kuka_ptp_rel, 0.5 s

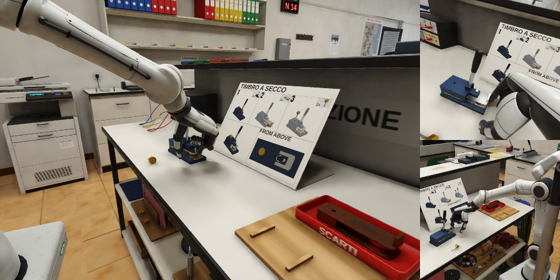R joints -12 1 118 30 33 -33, 576 226 54, -9 33 -94, 97 25 0, 33, tips 22 29 176, 21 105 178, 9 62 106, -14 57 93, -30 55 85. Torso joints 294. Base. Camera 363 -491 323, 35 89 -29, 93 -37 -1

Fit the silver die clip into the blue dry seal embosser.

PTP_REL {A1 -2.26, A2 -0.11, A3 0.07, A4 -1.50, A5 -1.40, A6 3.73}
GRIP(32.2)
SET_index({index_x 0.4, index_y -1.4, index_z 0.4})
